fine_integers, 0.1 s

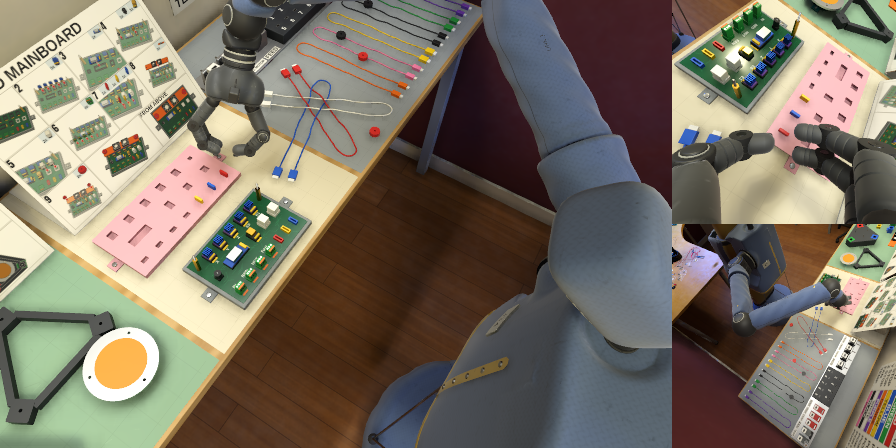R 770 -78 810, -11 52 -85, 84 51 20, 21, tips 0 -22 158, 15 21 160, -15 21 160. Base. Camera 233 352 1618, 27 -44 -85, -83 -56 3
76988,-7763,80985,-12709,-24039,-6047,2080,0,-2248,15850,1517,2086,16017,-1517,2077,16018,0,0,0

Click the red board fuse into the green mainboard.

76888,-7543,80903,-10090,-27338,-3226,2105,0,-2265,15855,1517,2132,16011,-1517,2038,16015,2,6,-2
